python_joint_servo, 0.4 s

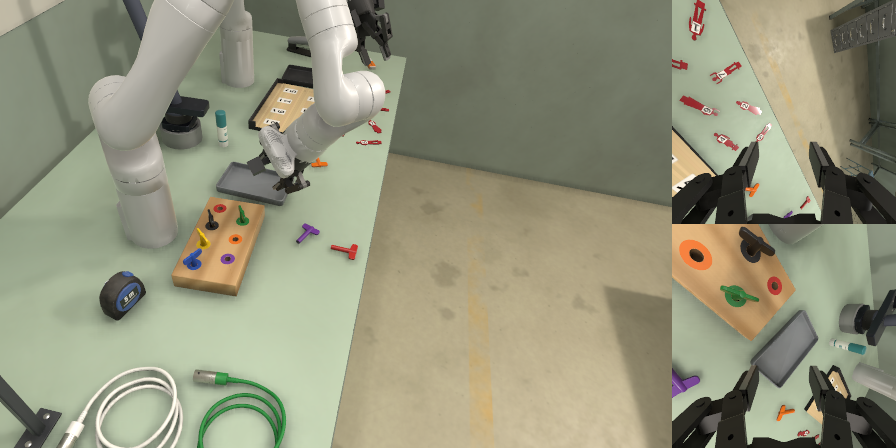R joints 34 39 52 122 -42 78 -86, 285 -225 123, -46 37 -81, -59 56 59, 56. L joints 14 7 -6 131 -1 10 99, 459 180 210, 49 -19 -85, 74 -42 53, 56. Camera 442 -947 717, -2 71 -71, 99 11 9
right.servo_j([0.600, 0.685, 0.907, 2.126, -0.725, 1.359, -1.508])
right.gripper.move(0.056)
left.servo_j([0.252, 0.122, -0.100, 2.278, -0.015, 0.183, 1.736])
left.gripper.move(0.056)

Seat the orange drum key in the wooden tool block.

right.servo_j([0.636, 0.628, 0.782, 2.133, -0.877, 1.259, -1.198])
